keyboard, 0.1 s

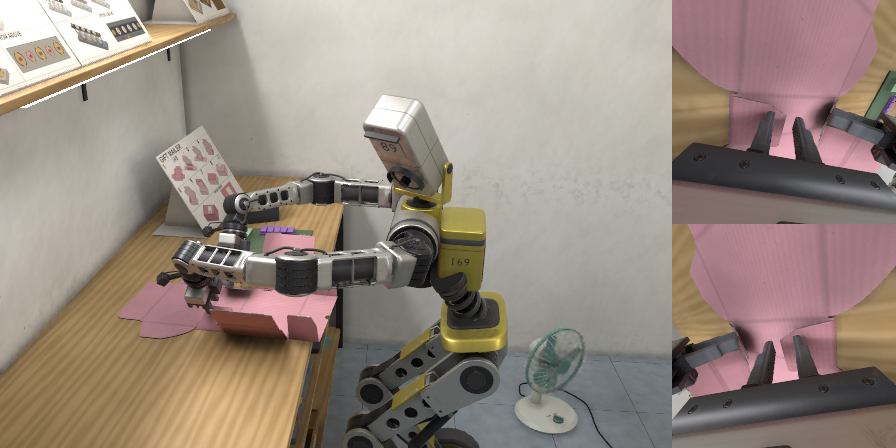R -285 818 1619, -10 85 -52, 16 53 83, 26. L -307 818 1499, 10 85 52, 16 -53 83, 26. Base. Camera 863, 0 37 93, 100 0 0

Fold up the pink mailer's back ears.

R> d1 r14 w10 i1 L> a2 r11 s8 k1 x1
